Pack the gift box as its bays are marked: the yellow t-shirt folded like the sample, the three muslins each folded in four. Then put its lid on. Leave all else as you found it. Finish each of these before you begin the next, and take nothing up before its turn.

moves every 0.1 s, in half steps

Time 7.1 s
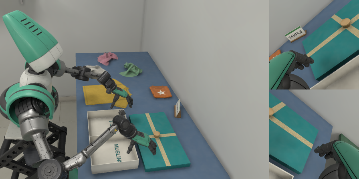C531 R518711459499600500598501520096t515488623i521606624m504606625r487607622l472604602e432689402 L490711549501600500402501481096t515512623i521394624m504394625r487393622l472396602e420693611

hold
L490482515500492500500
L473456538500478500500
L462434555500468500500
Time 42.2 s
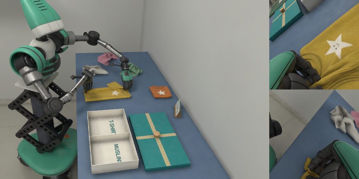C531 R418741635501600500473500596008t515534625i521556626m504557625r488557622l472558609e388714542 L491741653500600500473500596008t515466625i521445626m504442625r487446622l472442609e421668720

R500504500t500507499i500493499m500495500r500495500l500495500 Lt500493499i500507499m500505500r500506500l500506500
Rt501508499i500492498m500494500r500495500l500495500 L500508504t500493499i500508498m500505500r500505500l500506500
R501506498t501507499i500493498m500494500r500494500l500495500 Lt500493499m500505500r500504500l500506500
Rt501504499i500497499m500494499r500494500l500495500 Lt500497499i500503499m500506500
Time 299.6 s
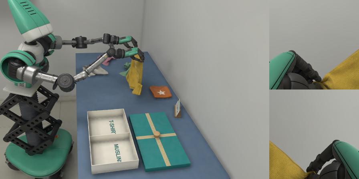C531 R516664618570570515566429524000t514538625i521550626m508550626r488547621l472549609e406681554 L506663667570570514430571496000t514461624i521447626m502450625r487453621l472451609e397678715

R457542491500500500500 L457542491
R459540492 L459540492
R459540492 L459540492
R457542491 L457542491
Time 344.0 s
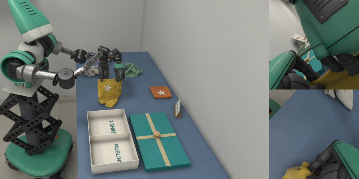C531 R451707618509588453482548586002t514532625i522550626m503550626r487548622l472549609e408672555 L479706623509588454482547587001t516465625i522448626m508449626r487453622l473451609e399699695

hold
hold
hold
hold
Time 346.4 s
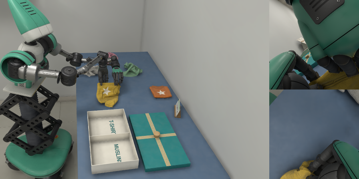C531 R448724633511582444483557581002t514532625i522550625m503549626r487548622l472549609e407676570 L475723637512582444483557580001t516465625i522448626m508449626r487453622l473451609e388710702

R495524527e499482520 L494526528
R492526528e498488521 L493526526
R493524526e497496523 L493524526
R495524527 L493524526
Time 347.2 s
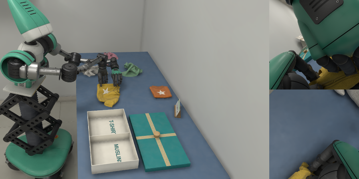C531 R445733645511583445484556581002t514532625i522550625m503549626r487548622l472549609e406675580 L473732649512583445483556581001t516465625i522448626m508449626r487453622l473451609e384711705

R492512528 L493512526e495494518
R495512527504500502500 L495512527504500500500e495494518
R494510528504498502500 L494510528504500500500
R494506528504500500500 L494506528504500500500
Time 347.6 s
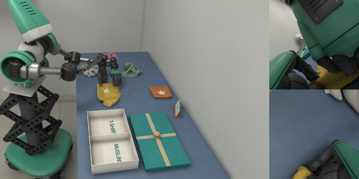C531 R444736651510584447483554583002t514532625i522550625m503549626r487548622l472549609e404677585 L472735655511584447482554582001t516465625i522448626m508449626r487453622l473451609e383710708

R492506528504500500500 L494504528504500502500
R493506526504500500500 L493506526505500503500
R495506527506500501500 L493508526506500501500
R493506526 L493506526
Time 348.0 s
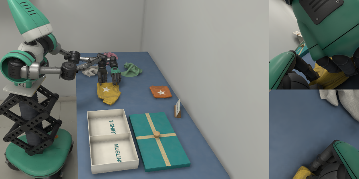C531 R443737656510586450483550585002t514532625i522550625m503549626r487548622l472549609e402678589 L471736661511586451482551584001t516465625i522448626m508449626r487453622l473451609e382710711

R495504518 L495502518502500501500
hold
L500500500
hold
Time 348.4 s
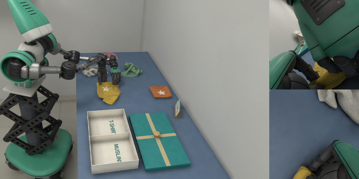C531 R443738658510586451483550585002t514532625i522550625m503549626r487548622l472549609e401678591 L470737662510586451482550585001t516465625i522448626m508449626r487453622l473451609e382709711

hold
hold
R500498500503500499500t506546477 Lt504458478i496526487
Rt504535485i498486493m502494495r500505501l499505501 L500500500t502469486i498516493m497507495r499494500l499495500
R499500502t502511496i499505500m501509499r500511500l498516501 Lt500493496i499496499m497494498r500487501l498486501
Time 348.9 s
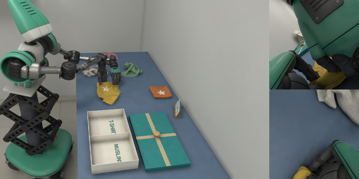C531 R443738658510587452483549585002t514533625i521551626m503550626r487549622l472550610e402678590 L470737662510586451482550585002t517465625i523448626m507448626r487452622l473451609e382709711

Rt501492500i500516501m501515500r499520500l500521500 L499500502501502498500t498510499i498484499m498486499r500478500l499480500
Rt501488500i501518500m501518500r500516500 Lt498513500m498486499r500483500
R499498502t501485500i501517498m501515499r501509499 L499498502t499516501i497484498m498485500r500489499
R499498502500498500500t500493499i500508498m500507499r501505499l501504499 L499498502t500507501i499493500m499493500l501494499
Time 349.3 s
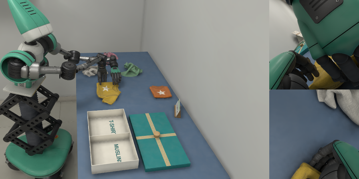C531 R443738658510587452483549585025t515527625i521567626m504567626r487567622l472570610e402678591 L470737663511587451483550585024t515473624i522434625m504434625r487432622l471432610e382709711

R499498502t500499500i500501500m500501500 Lt500501500i500498500
R499498502r500503500 Ll501497500
Rm500499500 L499498502m500501500
Ri500499500
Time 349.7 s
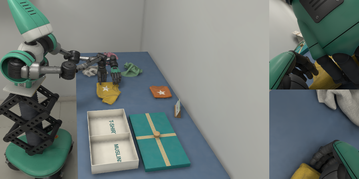C531 R443737659511587452482549585032t515523625i521570626m504570626r488570621l473572609e402678591 L470737663510587451483550585032t515476624i521430625m504429625r487430621l472427609e382709712

hold
L498500499
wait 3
R498486504506500501500t500499500i500502500m500502500r500502500l500502500 L498488504506500501500t500503500i500497500m500497500r500497500l500497500
R496474507512500502500t500493500i500507500m500507500r500507500l500507500 L499474506512500502500t500509500i500491500m500491500r500491500l500492500
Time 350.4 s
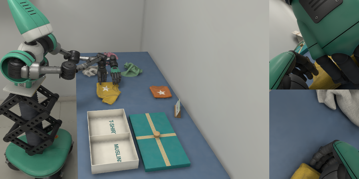C531 R442737659510588453482548586032t515523625i521570626m504570625r488571621l473573609e402678591 L470736663510587452483549585032t515477624i521430625m504430625r487429621l472427609e382709712

R498466508516500504500t500491500i500509500m500508500r500509500l500508500e513484475 L500466509516500504500l500492500
R498468508516500504500e512478477 L498466508516500504500
R498468508514502503500m500503500r500503500l500503500e511480479 L498468508516500504500
R498468504514502503500e512484473 L499468506516500504500
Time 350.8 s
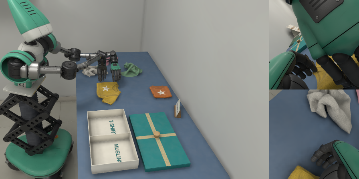C531 R442730661508592463481538590048t515515625i521579626m504578625r488579621l473581609e404674586 L470730665508592462481539590049t515485624i521421625m504421625r487421621l472419609e383705715

R503464477516504504500e519482440 L501466494518500505500
R509460444519508503500e524488404 L504460484519500503500
R514456423521510502500e520496386 L507456474520500504500
R510458422521510502500e509502389 L506458472520500504500
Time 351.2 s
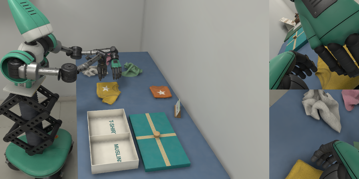C531 R443723653505596474485526595049t515515625i521579626m504579625r488579621l473581609e408672569 L470723664505597475480526595049t515485624i521421625m504421625r487421621l472419609e387700715

R511458424520510504500 L505456473520500504500
R510458426519510503500 L504458475519500503500
R513458425519510503500 L504460475518500505500
R513458425519510503500 L505458473518500505500
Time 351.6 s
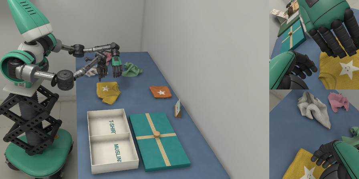C531 R445716640503599486491514599049t515515625i521579626m504579625r488579621l473581609e407673549 L471716659503599486480514597049t515485624i521421625m504421625r487421621l472419609e392694712

R513458425519510503500 L507458474519500503500
R511460429519508503500 L506462476519500503500
R507474454 L503474486512500502500
R502490483504502502500
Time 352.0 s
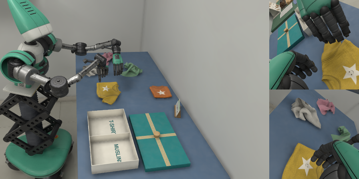C531 R447707625501600500497500600049t515515625i521579626m504579625r488579621l473581609e403675535 L472707655500600500479500598049t515485624i521421625m504421625r487421621l472419609e398688707

hold
R501500503
hold
hold
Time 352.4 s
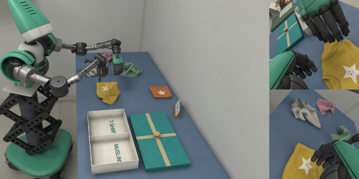C531 R447707626500600500497500600049t515515625i521579626m504579625r488579621l473581609e403675535 L472707655500600500479500598049t515485624i521421625m504421625r487421621l472419609e398688707

hold
R500498500 L498498499
R500498500
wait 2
R500518500500494500500t500504500i500499500r500498500l500498500 L504516475t500497500i500501500r500502500l500502500
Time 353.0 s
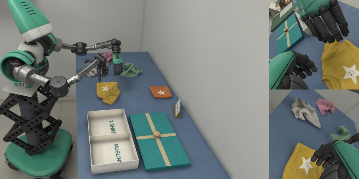C531 R447707625500600500497500600049t515515625i521579626m504579625r488579621l473581609e403675535 L472707655500600500479500598049t515485624i521421625m504421625r487421621l472419609e398688707

R502536501500490500500t500509499i500496500m500498500 L507534452t501490499i500504500m500502500
R502548501500488500500t500504500i500498500m500499500 L509546437t500497500i500501500m500501500
R502546501500488500500t500499500m500498500 L511544440t500491499i500505500m500503500
R501546503500488500500 L509544441t499504500i500500501m500501500
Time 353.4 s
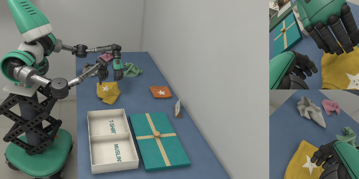C531 R448714625500600500491500600042t515520624i521576626m504577625r488578621l473580609e403679537 L473714646500600500479500598042t515479624i521423625m504422625r487423621l472421609e400691701

R500544504500486500500 L509542441
R501544503500488500500 L510542439t500506501i500498500
R499544502500488500500 L509542444
R500546500 L505544464500502500500
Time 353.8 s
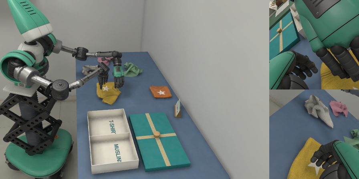C531 R448724626500600500481500598044t515517625i521577626m504576625r488578621l473579609e403683540 L476724632500600500479500598045t515483624i521423625m504423625r487423621l472421609e402694693

R500546500 L500544487
R500544500 L498544499
R499544502 L498544499
R500544500 L500544500e494512503
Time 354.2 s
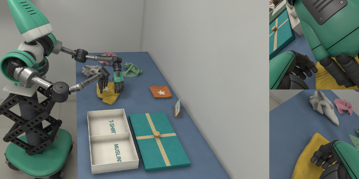C531 R448734626500600500480500598044t515517625i521577626m504576625r488578621l473579609e402687541 L476733630500600500480500598045t515483625i521423625m504423625r487423621l472421609e401697691

R500542500e496512503 L500542500
R500526500 L499526502
hold
hold
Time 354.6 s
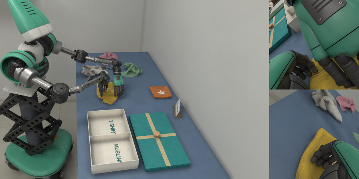C531 R448739626500600500480500598044t515517625i521577626m504576625r488578621l473579609e401689541 L476739630500600500480500598045t515483625i521423625m504423625r487423621l472421609e400698692

R498500499
hold
hold
hold
R499498502 L501498503
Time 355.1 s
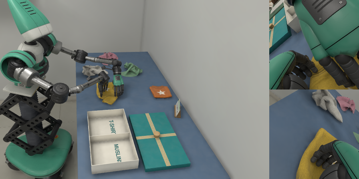C531 R448739626500600500480500598044t515517625i521577626m504576625r488578621l473579609e401689541 L476739631500600500480500598045t515483625i521423625m504423625r487423621l472421609e400698692

hold
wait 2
R500500500
R500502500 L498502499
R500506500 L498504499
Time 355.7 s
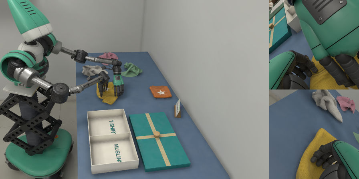C531 R448740626500600500480500598044t515517625i521577626m504576625r488578621l473579609e401689541 L476739631500600500480500598045t515483625i521423625m504423625r487423621l472421609e400698692

R500508500 L500508500
R500508500 L500508500
R500506500 L500506500
R498506499 L500506500
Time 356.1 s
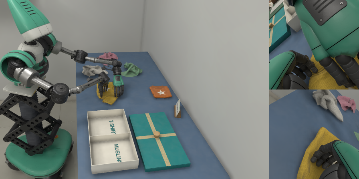C531 R448741626500600500480500598044t515517625i521577626m504576625r488578621l473579609e401690541 L476740631500600500480500598045t515483625i521423625m504423625r487423621l472421609e400698691

hold
R500504500
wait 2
Li499500500
Rt500505500i500494500m500495500r500495500l500495500 Lt500494500i500505500m500504500r500505500l500504500
R500504500 L500506500
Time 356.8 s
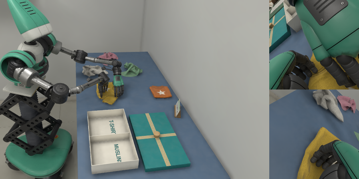C531 R448741627500600500480500598041t515518625i521574626m504574625r488575621l473577609e401690542 L476740631500600500480500598041t515481625i521425625m504425625r487425622l472423609e400698691

R500506500t500505500m500495500l500495500 Lm500504500r500505500l500504500
Rt500505500i500494500m500495500r500496500l500495500 Lt500495500i500505500m500504500r500505500l500505500
R501506498t500505500i500494500m500495500r500496500l500495500 L499508502t500495500m500504500r500505500
Rt500505500i500494500m500495500r500496500l500495500 Lt500495500i500505500m500504500r500505500l500505500
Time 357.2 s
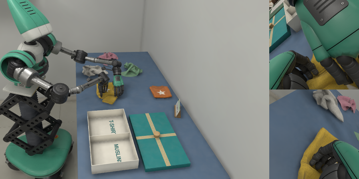C531 R448741627500600500480500598030t515522625i521568626m504568625r488570621l472571609e401690542 L476740631500600500480500598031t515476625i521430625m504430625r487431621l472428609e400698691

R501508498t500506500i500494500m500495501r500496500l500495500 Lt500495499i500505500m500504500r500505500l500505500
Rt500506500i500494500m500496501r500496500l500495500 Lt500495499m500504500r500505500l500505500
Rt501506500i500493500m500495500r500496500l500495500 Lt500495500i500505500m500504500r500505500l500505500
Rt501507499i500493499m500494499r500496500l500495500 Li500505500m500504500r500505500l500506500
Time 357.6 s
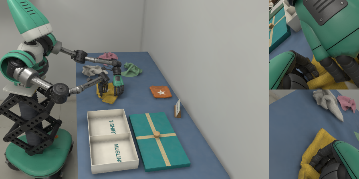C531 R448741627500600500480500598020t514527625i521561626m504562626r488565621l472565609e401690541 L476740631500600500480500598021t515471624i521434625m504435625r487437622l472434609e400699691

Rt501507499i500493499m500494499r500496500l500495500 Lt500497500m500504500r500505500l500506500
R500506500t500507500i500493500m500495500r500496500l500495500 Lt500496500i500505500m500504500r500505500l500506500
R500506500t500505500i500495500m500496500r500496500l500495500 Lt500495500i500505500m500504500r500505500l501506500
Rt500505500i500494500m500496501r500496500l500495500 Li500505500m500504500r500505500l501506500
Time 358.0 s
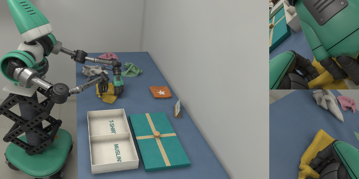C531 R448741627500600500480500598010t515531625i521555626m504556625r488560621l472558609e401690542 L476740631500600500480500598013t515468625i521440625m504440625r487444622l472442609e400699691

Rt500508499i500493499m500495500r500496500l500495500 Lt500495500i500505500m500504500r500505500l500506500
R501508498t501503499i500492498m500495500r500496500l500495500 Lt500494500i500505500m500505500r500505500l500506500
Rm500494499r500496500l500495500 Lt500493500i500506500m500505500r500506500l500506500
Ri499496499m500493499r500496500l500495500 Lt500492499i500507499m500505500r501506500
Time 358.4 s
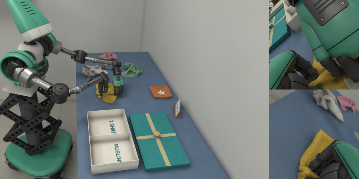C531 R448741627500600500480500598007t515530625i522551626m504552626r488555621l472552609e401690542 L476740631500600500480500598007t515465626i521443626m504444626r487450622l472449610e400698691

Rt501506499m500498499r500494500 Lt500497499m500506500
Rt502522494i498490496m500496497r500492500l501497500 L501508503i499502499m500507499
Rt504536485i498481491m501492494 Lm500508499
Rt506545476i498475487m501488493 Lt500493498i499503499m501503498
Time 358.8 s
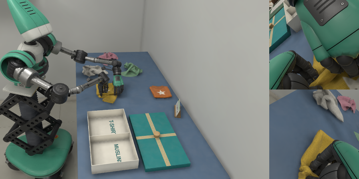C531 R448741627500600500480500598004t514532625i520552626m504552625r487549622l473549609e401690541 L476740631500600500480500598006t515467626i521444626m503447627r488453622l472451610e400698691

Rt506544477 Lt502478492i499511496m501505496
Lt504463484i499519492m501509494
Ri497474487 Lt506455475i498524488m501513493
Rt507544477m504487494
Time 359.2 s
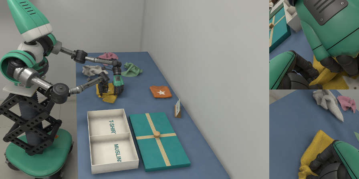C531 R448741627500600500480500598003t514534625i521552626m501552625r487549622l473549609e401690541 L476740631500600500480500598003t516464625i523445626m504447626r488453622l472451610e400698691

L500508500
Ri496473486m504486493
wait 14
R499494502502498501500 L501494503502500501500
R498480504504498502500 L499480506504500500500
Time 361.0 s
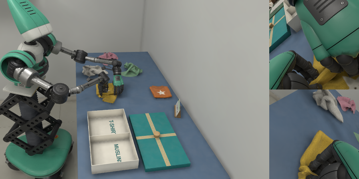C531 R448741627500600500480500598003t515534625i522551626m502552626r487549622l473549609e401690541 L476740631500600500480500598002t516463625i522445626m505446626r488453622l472451610e400698691

R499470506505500503500 L501468507506500501500
R498464508505500503500 L501464507506498501500
R496464507506500501500t506544476m503485492 L501462507504498500500
R495464509506500501500 L500464509506500501500
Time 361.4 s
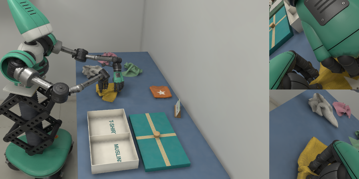C531 R448734628499600504479496598003t515534625i522551626m503552626r487549622l473549609e401689541 L476733632499600504479496598002t516463625i522445626m505446626r488453622l472451610e401696693

R496466512508500502500 L499464515508500502500
R495466518512500504500 L497466519512500502500
R495466522514500503500 L495466522514500503500
R495464522514500503500 L496464520516500504500
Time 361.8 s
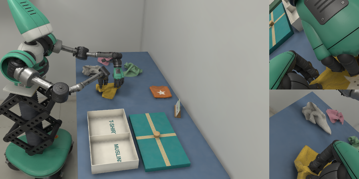C531 R447727632497599512479488597003t515534625i522551626m505552627r487549623l473549609e401688541 L475726636498599511480489597002t516463625i522445626m505446626r488453622l472451610e403692694

R493466521514500503500 L495466522516500504500
R493466521514500503500 L496466520514500503500
R495468522514500503500 L495466522514500503500
R494466524516500504500e503498504 L494466524516500504500
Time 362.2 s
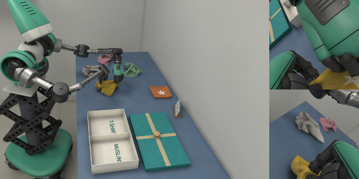C531 R446719637495597523480477595003t515534625i522551626m505553627r487549623l473549609e402689542 L474718642495597523480477595002t516463625i522445626m505447626r488453622l472451610e404687694

R493470530518500505500 L495468531518500505500
R490472536520500504500 L492472536520500504500
R489476542520500504500 L492474541520500504500
R489476542520500504500 L491474543522500505500
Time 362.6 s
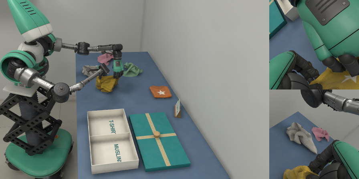C531 R444714645492593535480464591003t515534625i522551626m505553627r487549623l473549609e402690544 L473712650493593535481464591002t516463625i522445626m505447626r488453622l472451610e406682695

R491474543520500504500 L491474543522500505500
R491476538520500504500 L491476538520500504500
R494486524514500503500 L494484524514500503500
R497494510
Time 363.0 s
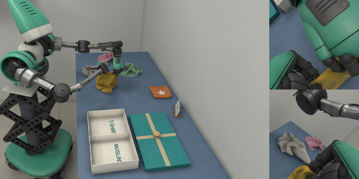C531 R443710652490588546481453586003t515534625i522551626m505553627r487549623l473549609e401693548 L471708656491588546481453586002t516463625i522445626m505447626r488453622l472451610e406678696

hold
L500500500
hold
hold
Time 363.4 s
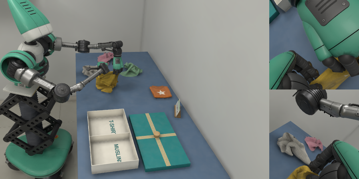C531 R443710652490588546481453586003t515534625i522551626m505553627r487549623l473549609e401694548 L471708657490588546481453586002t516463625i522445626m505447626r488453622l472451610e406678696

hold
hold
hold
hold
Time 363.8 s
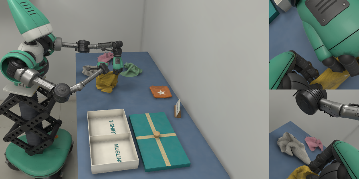C531 R443710652490588546481453586003t515534625i522551626m505553627r487549623l473549609e401694548 L471708657490588546482453586002t516463625i522445626m505447626r488453622l472451610e406678696

hold
hold
hold
R500508496504502500500 L501506494504500502500
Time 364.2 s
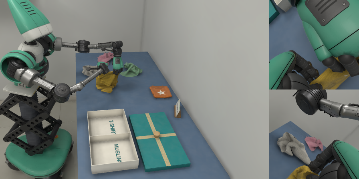C531 R443710652490588546481453586003t515534625i522551626m505553627r487549623l473549609e401694548 L471708657490588546482453586002t516463625i522445626m505447626r488453622l472451610e406678696

R500516491506502501500 L501514489507502504500
R500520487508502502500 L501518485510502503500
R501518485509502500500 L502518483508502502500
R504524480508500502500 L505524478506500501500
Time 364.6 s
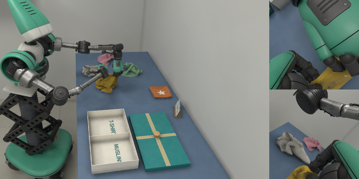C531 R443713650490585551483448583003t515534625i522551626m505553627r487549623l473549609e399697546 L472712654489585551484448584002t516463625i522445626m505447626r488453622l472451610e407678692

R506532472506500501500 L505530473506500501500
R506538467506500501500 L505536469506500501500
R506536467e485516481 L506536467506500501500
R506536467504500502500e488514484 L505536464504500500500
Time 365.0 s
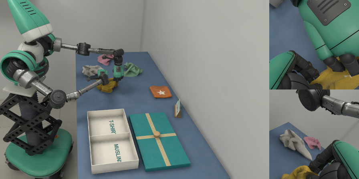C531 R444721643489583554483445582003t515534625i522551626m505553627r487549623l473549609e396702543 L473719648488583555484444581002t516463625i522445626m505447626r488453622l472451610e409680686

R506536467504500502500e487514486 L506534467504500500500
R504532471e488514489 L506530472
R503526477e491508491 L505524478
R504522480 L504524480
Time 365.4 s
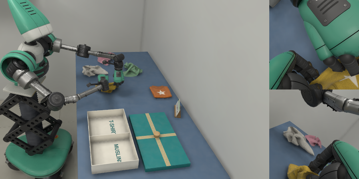C531 R445727638489582556484443581003t515534625i522551626m505553627r487549623l473549609e393704541 L474725642488582556484443580002t516463625i522445626m505447626r488453622l472451610e409681679

R504522480 L504522480
R504522480 L504522480
R502522479 L504520480
R503520481 L504520480498500499500
